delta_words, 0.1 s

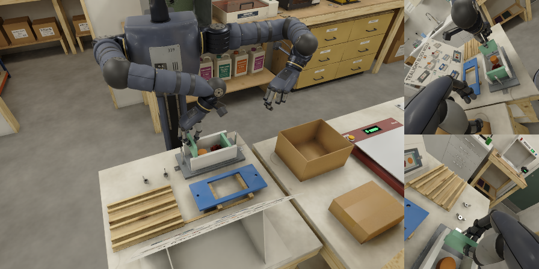R -63 649 686, 1 100 -2, -94 0 -33, 7, tips 15 36 125, 24 58 126, 6 58 125, -10 43 56, -22 42 51. L 246 550 775, 0 100 0, 76 0 65, 37, tips 15 -21 125, 23 -73 125, 6 -73 125, -10 -40 66, -22 -39 60. Base. Camera 774, -3 67 74, 100 4 0

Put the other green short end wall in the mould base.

R down 18 tipaway 0 close 7t502516494i498491496m500493496r500500500l500500500 L right 0 close 1t500500500i500500500m500500500r500500500l500500500
